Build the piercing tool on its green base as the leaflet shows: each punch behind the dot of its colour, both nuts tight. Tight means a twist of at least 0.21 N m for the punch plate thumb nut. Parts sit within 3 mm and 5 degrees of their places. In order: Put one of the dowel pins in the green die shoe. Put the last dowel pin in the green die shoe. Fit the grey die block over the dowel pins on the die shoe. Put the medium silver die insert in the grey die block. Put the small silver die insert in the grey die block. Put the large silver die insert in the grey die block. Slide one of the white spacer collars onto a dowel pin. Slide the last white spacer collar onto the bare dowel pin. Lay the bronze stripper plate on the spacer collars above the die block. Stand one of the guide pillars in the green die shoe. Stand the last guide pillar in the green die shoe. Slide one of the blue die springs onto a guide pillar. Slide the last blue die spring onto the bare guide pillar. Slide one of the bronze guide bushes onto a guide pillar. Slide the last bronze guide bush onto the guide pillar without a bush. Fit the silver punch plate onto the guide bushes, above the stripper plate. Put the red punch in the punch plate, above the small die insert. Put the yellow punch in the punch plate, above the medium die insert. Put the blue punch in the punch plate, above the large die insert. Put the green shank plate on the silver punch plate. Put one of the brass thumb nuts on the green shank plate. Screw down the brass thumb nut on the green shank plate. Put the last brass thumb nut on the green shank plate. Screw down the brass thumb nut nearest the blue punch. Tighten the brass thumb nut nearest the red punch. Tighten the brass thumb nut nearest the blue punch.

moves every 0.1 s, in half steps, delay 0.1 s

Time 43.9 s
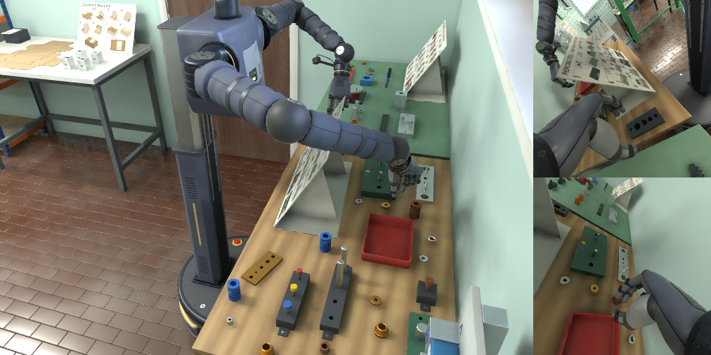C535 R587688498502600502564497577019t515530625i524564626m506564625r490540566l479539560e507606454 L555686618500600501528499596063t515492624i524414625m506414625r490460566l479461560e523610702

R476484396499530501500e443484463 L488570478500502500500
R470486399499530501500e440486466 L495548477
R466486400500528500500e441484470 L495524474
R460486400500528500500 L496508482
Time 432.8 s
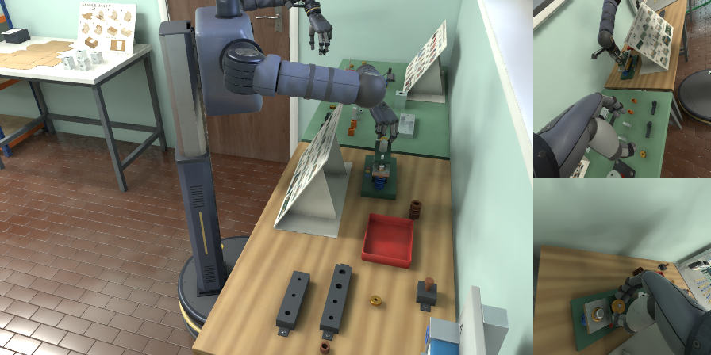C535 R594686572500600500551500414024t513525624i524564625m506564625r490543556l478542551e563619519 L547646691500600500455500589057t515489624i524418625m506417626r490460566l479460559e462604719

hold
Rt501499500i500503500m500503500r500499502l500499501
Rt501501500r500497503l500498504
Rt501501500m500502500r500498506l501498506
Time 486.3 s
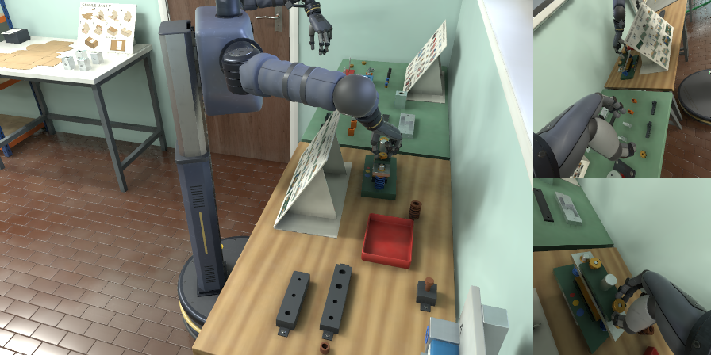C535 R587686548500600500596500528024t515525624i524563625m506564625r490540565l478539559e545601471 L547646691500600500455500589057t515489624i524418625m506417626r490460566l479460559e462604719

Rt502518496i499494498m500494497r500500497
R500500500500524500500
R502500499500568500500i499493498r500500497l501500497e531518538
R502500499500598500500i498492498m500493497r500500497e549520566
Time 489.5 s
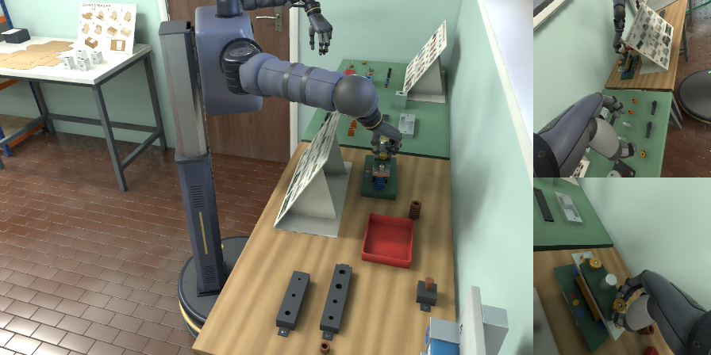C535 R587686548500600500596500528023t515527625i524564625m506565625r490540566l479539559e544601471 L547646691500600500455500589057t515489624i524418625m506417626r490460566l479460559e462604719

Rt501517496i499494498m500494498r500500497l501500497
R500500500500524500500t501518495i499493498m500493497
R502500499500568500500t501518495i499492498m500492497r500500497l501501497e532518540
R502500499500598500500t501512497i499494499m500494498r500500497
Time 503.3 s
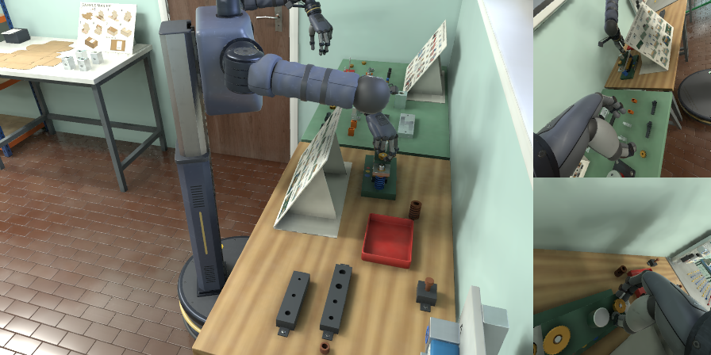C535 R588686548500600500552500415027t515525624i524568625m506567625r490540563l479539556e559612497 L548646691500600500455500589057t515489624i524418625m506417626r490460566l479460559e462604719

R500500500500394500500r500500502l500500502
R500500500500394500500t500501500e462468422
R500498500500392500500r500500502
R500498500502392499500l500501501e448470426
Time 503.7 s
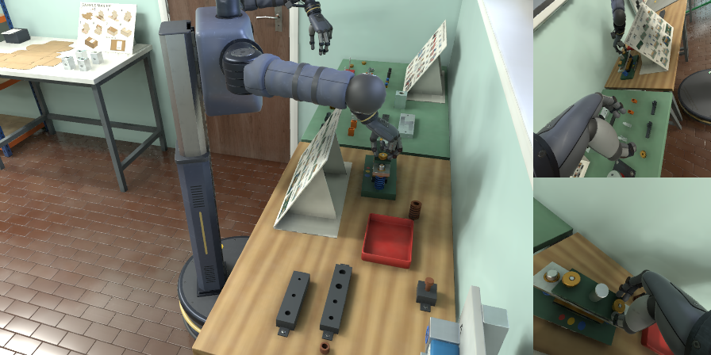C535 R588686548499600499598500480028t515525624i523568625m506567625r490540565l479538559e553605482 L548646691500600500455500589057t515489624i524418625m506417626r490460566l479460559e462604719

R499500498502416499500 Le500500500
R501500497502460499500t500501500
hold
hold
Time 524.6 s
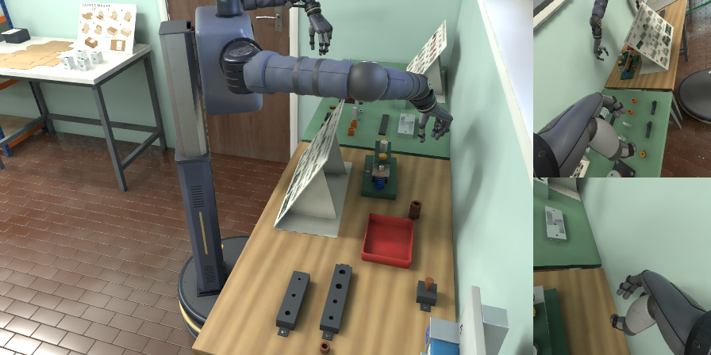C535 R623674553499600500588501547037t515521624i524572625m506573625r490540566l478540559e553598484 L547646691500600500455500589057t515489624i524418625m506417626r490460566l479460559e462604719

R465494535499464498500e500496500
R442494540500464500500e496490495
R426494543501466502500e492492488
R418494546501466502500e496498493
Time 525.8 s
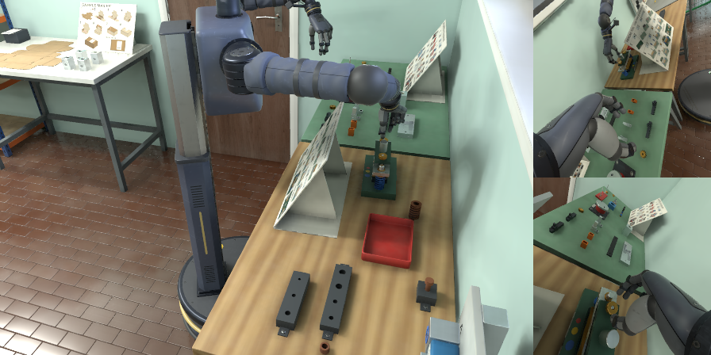C535 R594680573500600499548501588037t515521624i524572625m506573625r490540566l478540559e554600484 L548646691500600500455500589057t515489624i524418625m506417626r490460566l479460559e462604719

hold
hold
R500512500
R499526498
R497530499
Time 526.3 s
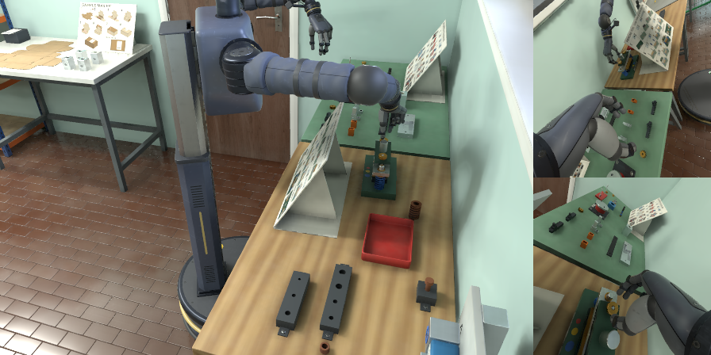C535 R594681573500600499548500588037t515521624i524572625m506573625r490540566l478540559e554601484 L547646691500600500455500589057t515489624i524418625m506417626r490460566l479460559e462604719

R498526501502504499500t500504500i500497500m500496500
R498516501500522500500t500505500i500496500m500495500
R500504500500538500500t500501500i499500500m500499500
R500498500502530499500t500505499i499498500m500498499l501500500e500506500
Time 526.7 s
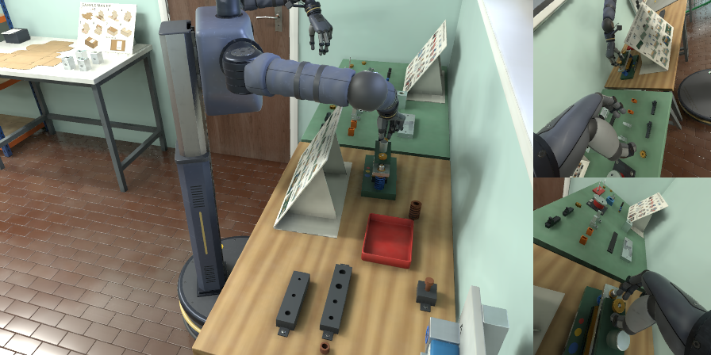C535 R593686573500600500554501584031t515524624i524570625m506570625r490540566l478540559e554605485 L547646691500600500455500589057t515489624i524418625m506417626r490460566l479460559e462604719

Rt501511498i499495499m500495498r500500497l501500498
Rt501517496i499492498m500492497
Rt501512497i500495499m500495499r500500497l501500497
Rt501513496i500497499m500497499r500500497
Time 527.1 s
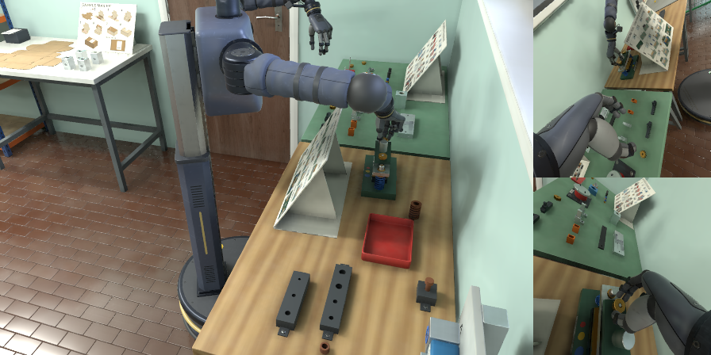C535 R593686573500600500565500576023t516528624i523565624m506565624r490540564l479540558e554605484 L547646691500600500455500589057t515489624i524418625m506417626r490460566l479460559e462604719

R503500501500506500500m500496499r500500497l500500498e499512498 Le500498500
R501500502498538501500t500514496i499495499m500494498r500500497l500500498e497536499
R503500501498572501500r500500497l500500498
R503500501500592500500l500501498
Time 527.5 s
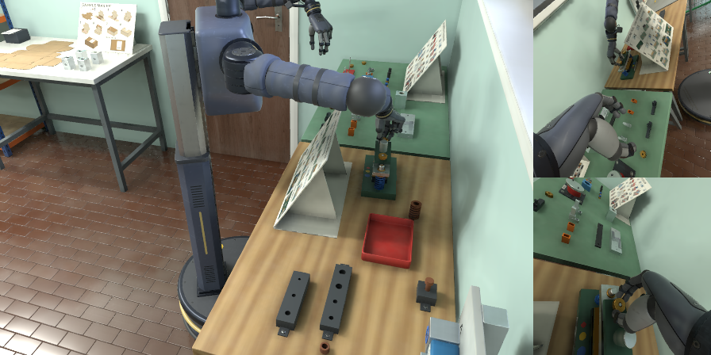C535 R593686573499600500574501568021t515529623i523565624m506565624r490540560l479540555e554609484 L547646691500600500455500589057t515489624i524418625m506417626r490460566l479460559e462604719

R503498501499602498500t504514496r500501498l500501498e523536558
R503498501499608498500t506514496l500501498
R504500499499610498500r500501498e528530586
R502500499498610501500
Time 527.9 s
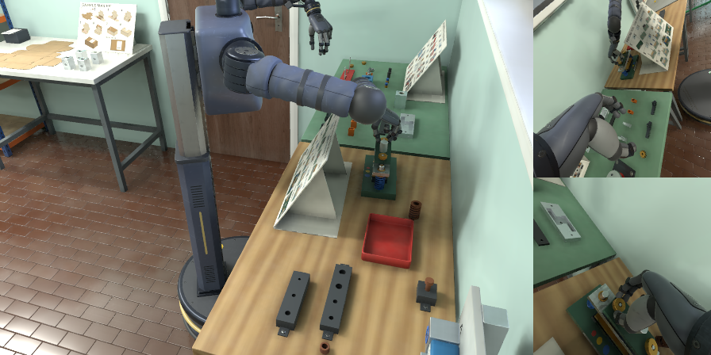C535 R593686573500600501600500500020t512529623i523564624m506565624r491541558l479541552e557618494 L547646691500600500455500589057t515489624i524418625m506417626r490460566l479460559e461604719

R502498499498608501500t507515496m499494498r499501499l500501499
R499498498498580501500e509522565
R499500498498538501500
Rt508515497i499495499r500502499
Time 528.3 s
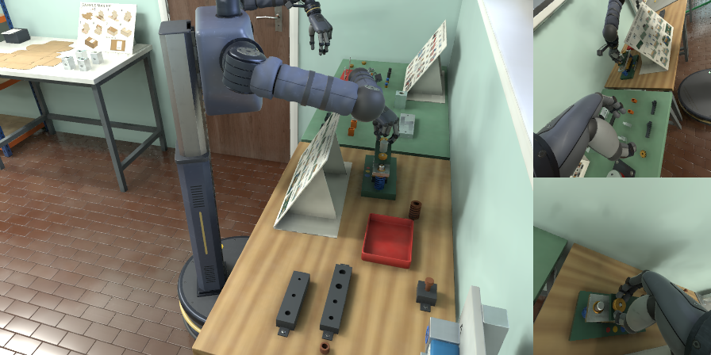C535 R593686573500600501574500433021t512529623i523564624m506565624r490541556l478542551e561624511 L547646691500600500455500589057t515489624i524418625m506417626r490460566l479460559e461604719

hold
Rt508514497
Rt503507498i500497499m500497499r500499500
Rt499500499i500500499m500501500
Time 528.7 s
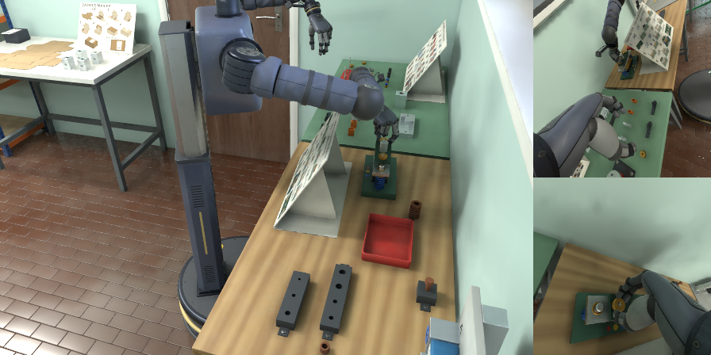C535 R593686573500600500571500430021t514529624i523565625m506565624r490543556l478542551e561624512 L547646691500600500455500589057t515489624i524418625m506417626r490460566l479460559e462604719

Rt499499499i500501500m500502500
hold
hold
R501500497t502499501i500502501m501502501r500499502l500499502
R501500497500472500500t503499501r500498508l501498506
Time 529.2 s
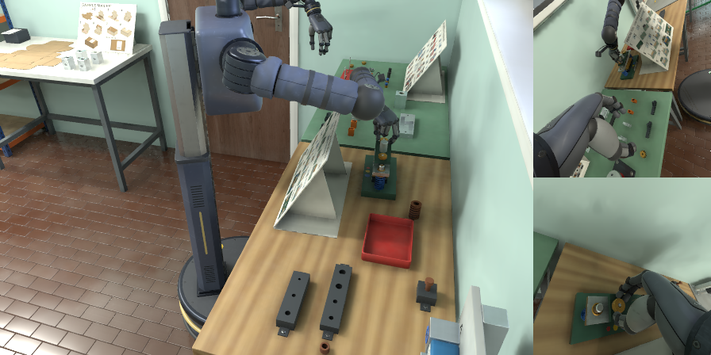C535 R593686572500600500571500430025t512526623i523566625m506566624r490542556l478542551e561624512 L547646691500600500455500589057t515489624i524418625m506417626r490460566l479460559e462604719

R502500499500428500500t504500501
R500500500500400500500l500499504e488464418
R499498498500392500500r500500502
R499498498500392500500r500500502l500500502
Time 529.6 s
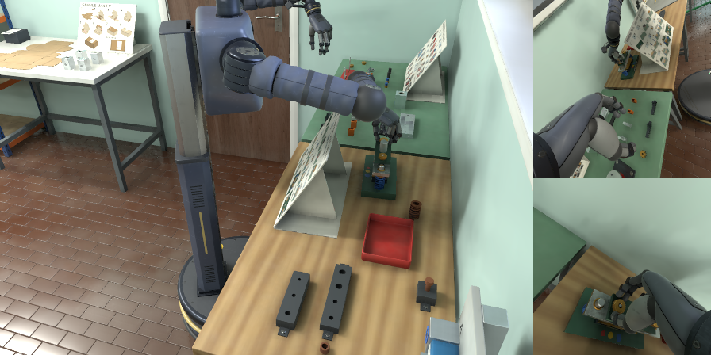C535 R594686573500600500595500468028t516525625i523568626m507568625r490540563l479540557e560620502 L547646691500600500455500589057t515489624i524418625m506417626r490460566l479460559e462604719

R498500501500392500500e472466421
R498500501502398499500t499501500r500500502
R500498500503408501500l500500501e486452465
R500498500503420501500
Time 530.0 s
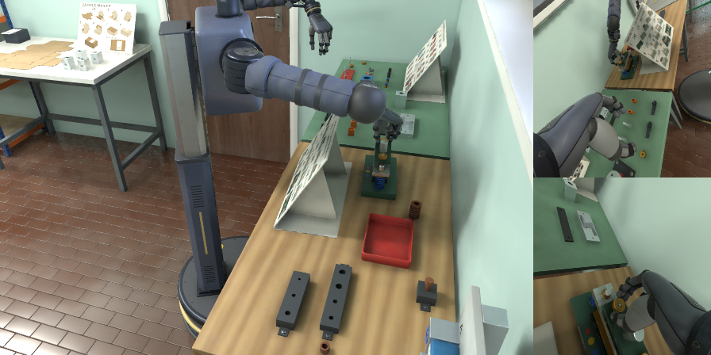C535 R593687573500600499589501546028t516525625i523568626m507568625r490540565l478540559e554613486 L547646691500600500455500589057t515489624i524418625m506417626r490460566l479460559e462604719

R503496501502452499500t499500500
R503498501502484499500
Rl501499500
Rt500501500i500495500m500496500
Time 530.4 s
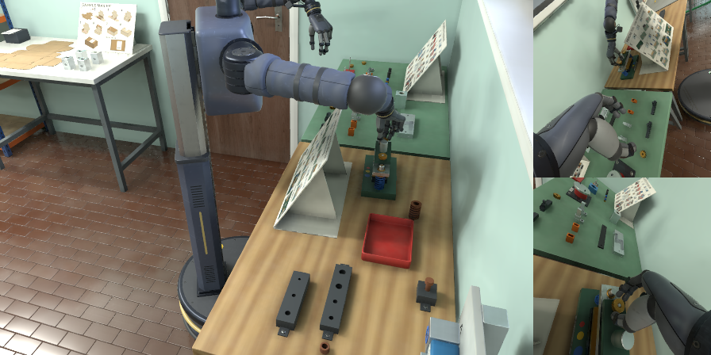C535 R594686573500600500565500576028t515525625i523568626m507568625r490540566l478540559e554606484 L547646691500600500455500589057t515489624i524418625m506417626r490460566l479460559e462604719

Ri500494500m500495500
hold
Rt500505499i500498499m500500499
Rt501512497i500496498m500498498r500501498l500501499
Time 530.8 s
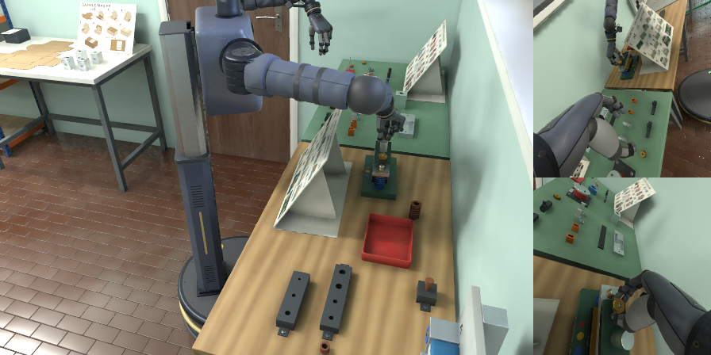C535 R594686573500600500565500576024t515525625i524564626m507564625r490540566l479539559e554606484 L547646691500600500455500589057t515489624i524418625m506417626r490460566l479460559e462604719

R499500498t501518495i499493497m499495497r500500497l500500497
R499500498500506500500t501519495i499492498m499494498r500500497
R500500500500536500500t501517495r500500497l501500497
R500500500500572500500r500500497
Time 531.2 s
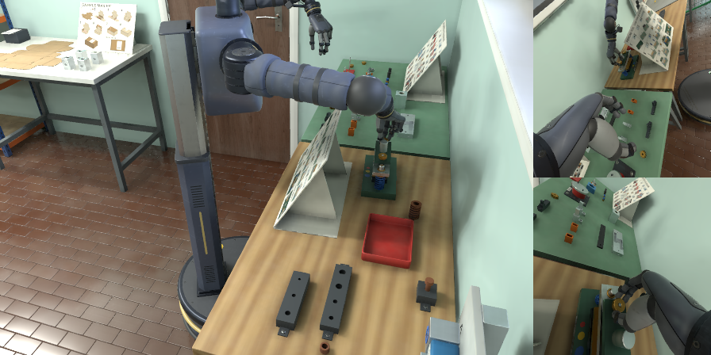C535 R593686572500600500569500572021t514528624i524564625m506564624r490540563l479539557e554607484 L547646691500600500455500589057t515489624i524418625m506417626r490460566l479460559e462604719

R502500499500592500500t504516496i498491497m500493498r500500497l501501498
R503498501500602500500t506515496r500500497l500500498e523538556
R504498499499608498500
R504500499497610499500t508515496m500493497r500501497l500500498e528530586
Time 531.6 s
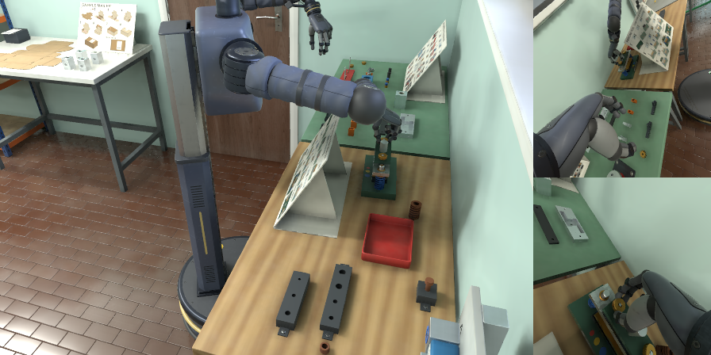C535 R593686573499600501599501511020t511529624i524563625m506564625r491540560l479540554e556616490 L547646691500600500455500589057t515489624i524418625m506417626r490460566l479460559e462604719

R501500497498610501500
R499500498498608501500e517530591
R501500502498580501500t510517496r499501499l500501499
R501498504498536501500t512517496m500497499r499501499
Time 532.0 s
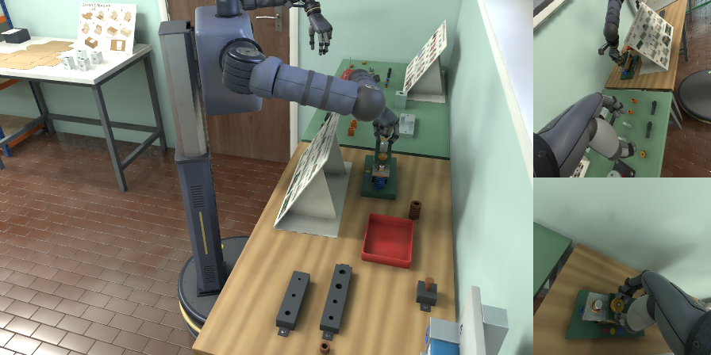C535 R593686572500600501577500436018t510529624i524563625m506561623r491541558l479540552e561623508 L547646691500600500455500589057t515489624i524418625m506417626r490460566l479460559e462604719

hold
hold
R501500502500500500500t510515496r500501499l500501499
Rt505507499i499496499m500498500
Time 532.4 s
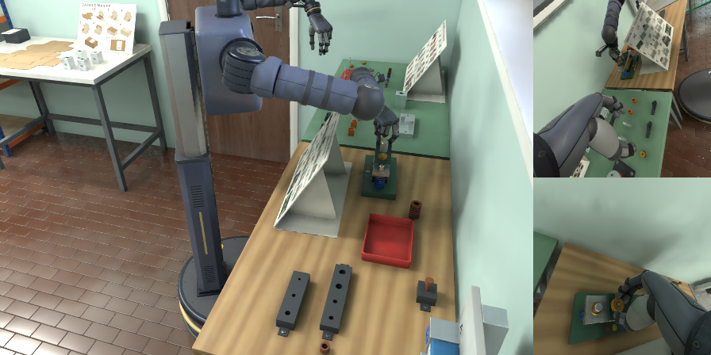C535 R593686572500600500571500430019t512529624i524564625m506562624r490541557l478541552e561624512 L547646691500600500455500589057t515489624i524418625m506417626r490460566l479460559e462604719

Rt499500500i500499500m500501500r500499500l500500501
Rt500498500i500502500m500502500r500499501l500499501
Rt500498500i500503500m500503500
Rt501498500i500503500m500503500
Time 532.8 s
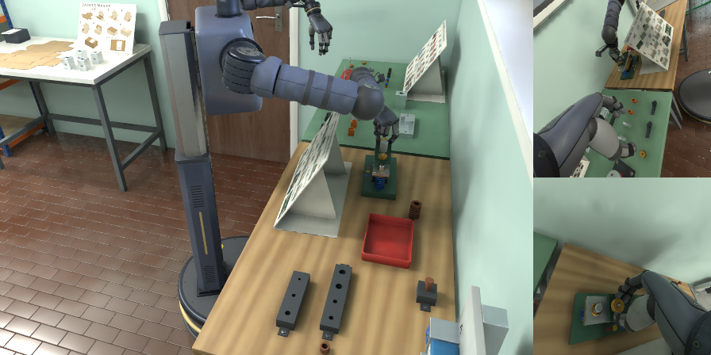C535 R593686572500600500571500430023t510526624i524565625m506563624r490541557l478541552e561624512 L547646691500600500455500589057t515489624i524418625m506417626r490460566l479460559e462604719

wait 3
Rm500499500
R502500499t502500500m500501501r500500502l501499502
R502500499500472500500t503500500i500501500r500499506l501498503
R502500499500428500500m500502501l501498503
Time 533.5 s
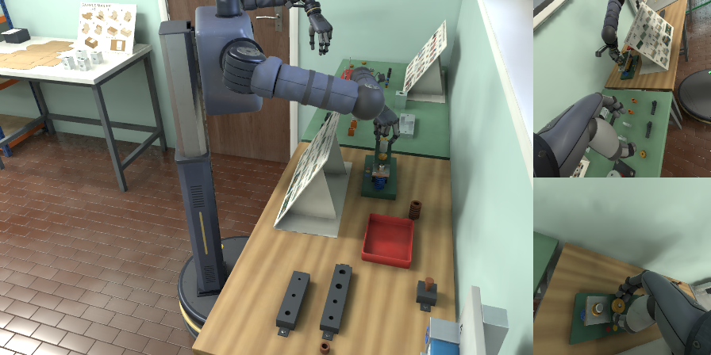C535 R594686572500600500571500430027t511525624i524567625m506566624r490541558l478540552e561624512 L547646691500600500455500589057t515489624i524418625m506417626r490460566l479460559e462604719

R502500499500400500500m500501500r500500503l500500502e488464420
R499498498500392500500r500500501l500500501
R497498499502392499500t500501500l500500501e474466414
R500500500502392499500l501500501
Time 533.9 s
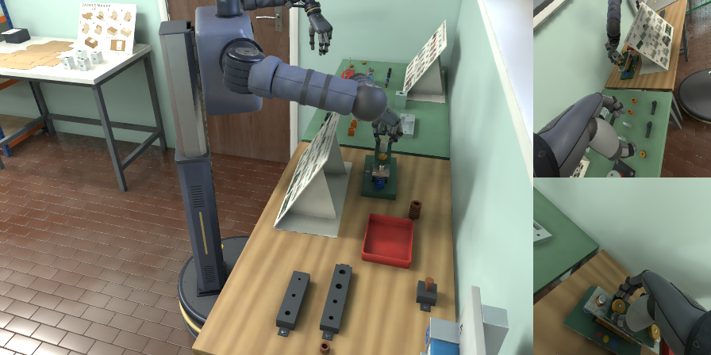C535 R594686573500600499599500489029t514524624i524568625m506567625r490540563l478539556e559618498 L547646691500600500455500589057t515489624i524418625m506417626r490460566l479460559e462604719

R500498500502400499500r500500501l501500502
R500498500501410502500e486456463
R500500500503420501500m500501500r500500501e498442488
R503498501504450499500r500500502l500500501
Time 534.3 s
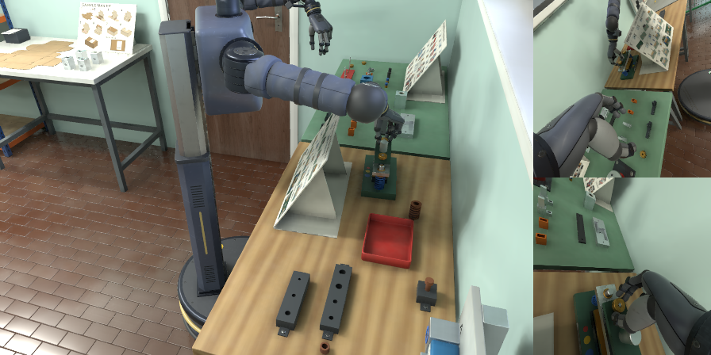C535 R593687573499600499580501560028t514525624i524568625m506567625r490540564l479539557e554610485 L547646691500600500455500589057t515489624i524418625m506417626r490460566l479460559e462604719

Rt501500500l500500501
R500498500l500500501
Rt501501500i500497500m500498501l500500501
Ri500495500m500496501
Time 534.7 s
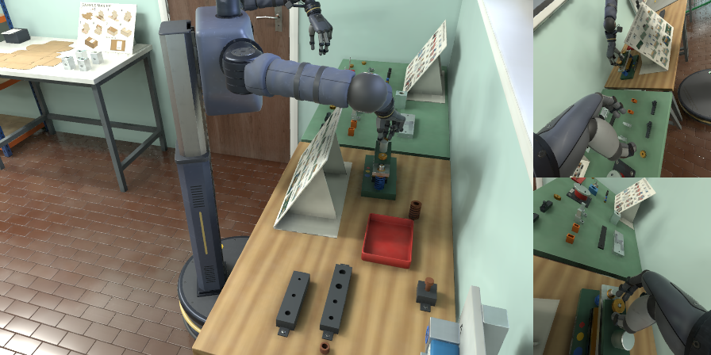C535 R594686573500600500565500576029t515524625i524568625m506568625r490540565l479539559e554605485 L547646691500600500455500589057t515489624i524418625m506417626r490460566l479460559e462604719

Rm500496500
Ri499495500m500494500
Rt500504499i499498499m500498499
Rt501516496i499494498m500494497r500501498l500501499
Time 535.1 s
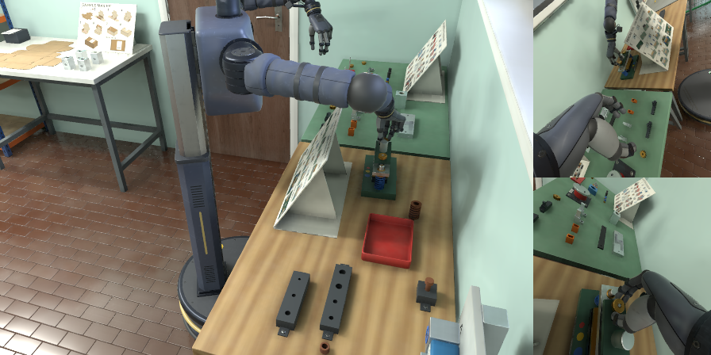C535 R594686573500600500565500576023t515525624i524563625m506563625r490540566l479539559e554605484 L547646691500600500455500589057t515489624i524418625m506417626r490460566l479460559e462604719

Rt502526492i498489496m500490495r500500497l501500497
Rt503529490i498487496m499488495l501501497
R500498500500502500500m499488495r500500497
R500498500500518500500i498486495m499487495r500500497l501501498
R500500500498536501500m500488495l500500498
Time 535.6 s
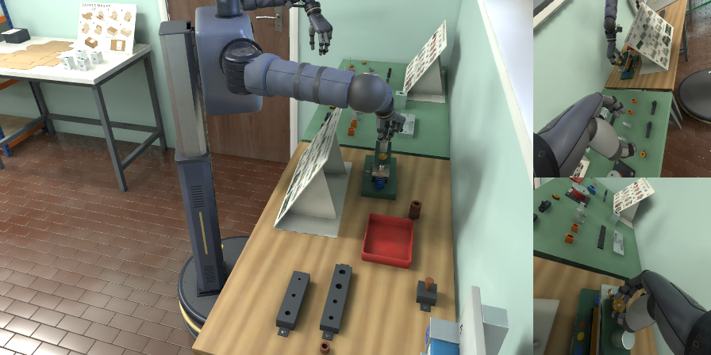C535 R594686573500600500567500574020t515528624i524563625m505562625r490540562l479540556e554606484 L547646691500600500455500589057t515489624i524418625m506417626r490460566l479460559e462604719

R502498499500544500500r500500497l500500498
R502498499500548500500
R502498499500548500500r500501497l500501498
R502498499499546498500
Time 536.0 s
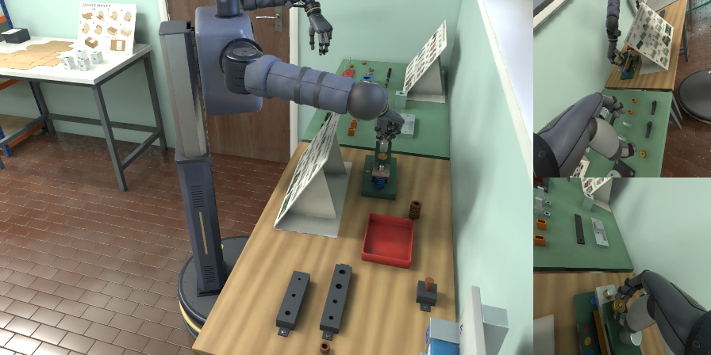C535 R594686573499600500588500548018t510528624i524561625m506563625r490540559l479540554e554611486 L547646691500600500455500589057t515489624i524418625m506417626r490460566l479460559e462604719

R501498497499530498500t510527491m500487494l500501498
Rt512527491r499501499
hold
hold
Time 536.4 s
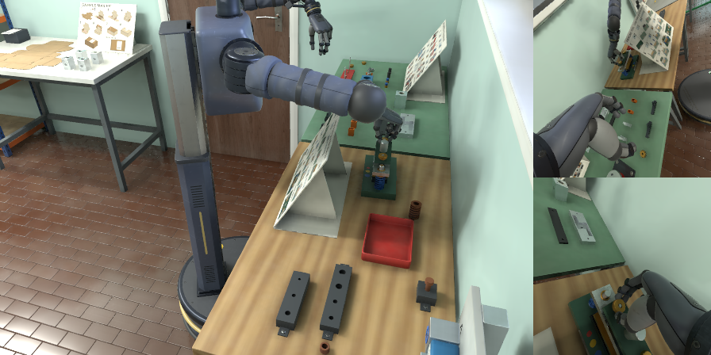C535 R594686573500600500595499532018t509529624i524561625m507563625r490541557l478541552e555614488 L547646691500600500455500589057t515489624i524418625m506417626r490460566l479460559e462604719

R501500497500522500500t513527490m498486494r500501499l500501499e508498516
R501500497500544500500
R499500498498552501500t514528490r500501499
R499500498499548503500
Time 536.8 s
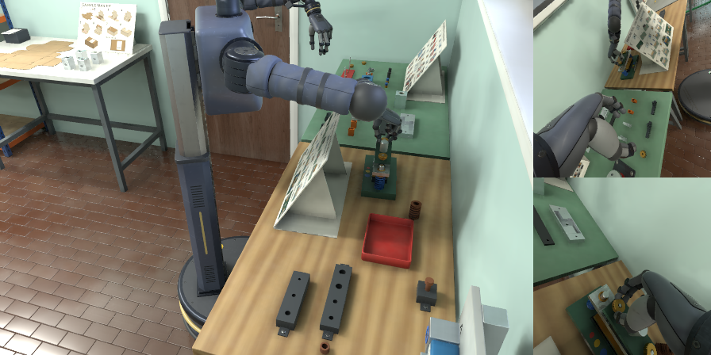C535 R594686573501600500599499512018t510528624i524561625m506563625r490542556l478542551e557614491 L547646691500600500455500589057t515489624i524418625m506417626r490460566l479460559e462604719

R501500497500530500500
hold
hold
R499500498500520500500
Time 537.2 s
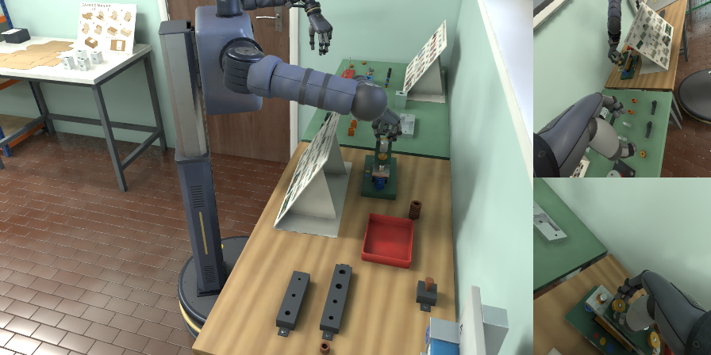C535 R594686573501600500600500494019t512528624i524561625m505563625r490543556l478542551e558617496 L547646691500600500455500589057t515489624i524418625m506417626r490460566l479460559e462604719

R501500497499540503500e511506534
R501500497499546503500t513528490
R499500498500544500500
R499500498500528500500
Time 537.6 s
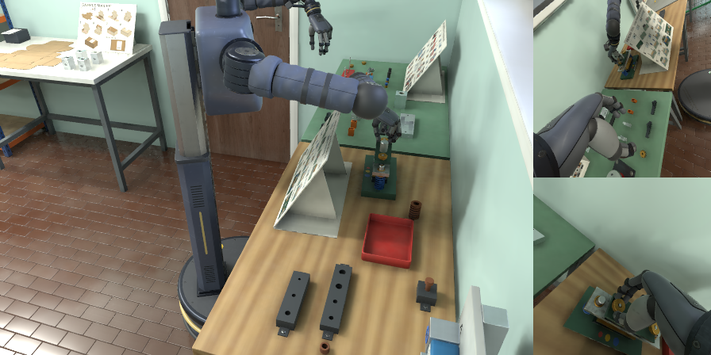C535 R594686572500600500595500468019t512528624i525561625m505562625r490543556l478542551e560618501 L547646691500600500455500589057t515489624i524418625m506417626r490460566l479460559e462604719

Rt513528489i497486495m500490495
R501500504500502500500
hold
Rt510522493i497488496m500494497
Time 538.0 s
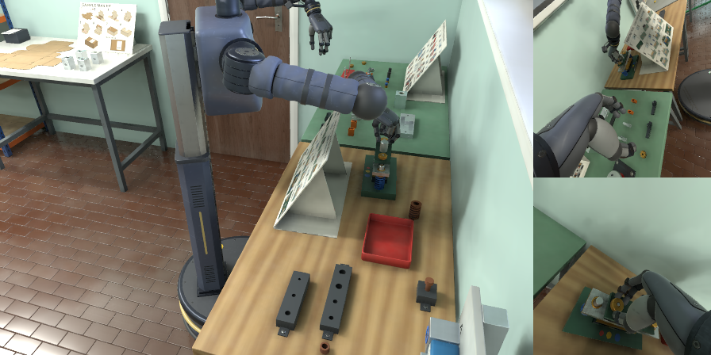C535 R594686572500600500592500460018t513528624i525562625m505559624r490543556l478542551e560620504 L547646691500600500455500589057t515489624i524418625m506417626r490460566l479460559e462604719

Rt503507499i499496499m500498499
Rt500499500i500501500m500501500
Rt500498500i500502500m500502500
Rt501497500i500504500m500503500
